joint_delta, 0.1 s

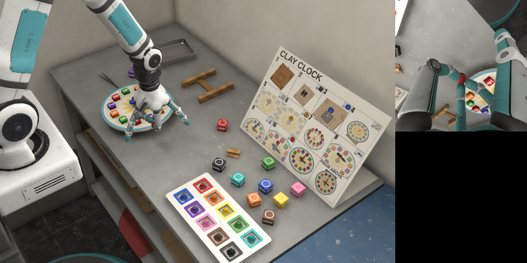R joints -11 26 128 0 26 -65, 457 74 887, 0 0 -100, 25 97 0, 16, tips 0 -16 132, 94 -30 143, 9 13 133, -10 13 133, -95 -31 143. Torso joints 718. Base. Camera -1 -877 1838, 39 61 -69, 82 -57 -3

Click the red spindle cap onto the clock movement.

R424522454505525571484t500503498i500500500m498498498r502498498l500500500 B500500500
